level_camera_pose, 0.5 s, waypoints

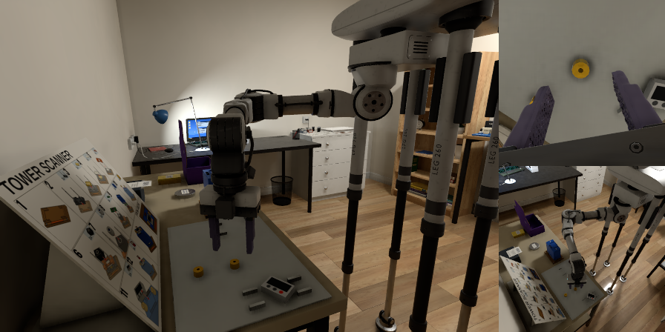R -43 281 463, 0 100 -1, 98 0 -20, 59. Base. Camera 1160, -1 24 97, 100 3 0
R489570366500600499598500480059 B500500500

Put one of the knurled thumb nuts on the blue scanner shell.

R490579367500600499598500479034
